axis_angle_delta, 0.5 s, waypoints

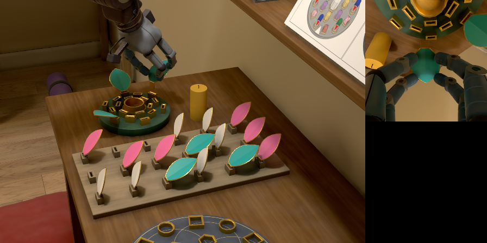R 703 -636 103, 26 -43 -87, 85 52 0, 24, tips 19 -19 147, 18 20 147, -18 20 146, -18 -21 147. Base. Camera -421 -296 678, 80 -29 -52, -34 -94 0

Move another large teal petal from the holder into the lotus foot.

position: 1.6 -0.5 -1.6; rotation: -0.09 -0.19 0.98 3.4; gripper: 0.9; thumb: 0.0 0.5 -0.2; index: 0.0 -0.9 -0.3; middle: 0.0 -0.8 -0.3; ring: 0.0 0.9 -0.3
